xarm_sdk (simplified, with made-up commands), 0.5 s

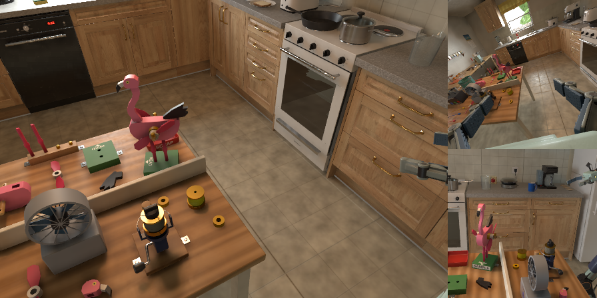R 290 -269 393, 89 30 -34, 28 -95 -11, 138. Base. Camera 34 227 761, 71 -28 -65, -38 -92 -1
arm.set_servo_cartesian([290.4, -269.0, 393.1, -161.6, -69.1, -0.9])
arm.set_gripper_position(850)
base.move(0.0, 0.0, 0.0)

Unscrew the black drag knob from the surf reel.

arm.set_servo_cartesian([290.5, -269.6, 392.8, -161.4, -69.1, -1.0])
base.move(3.1, -29.0, 4.2)
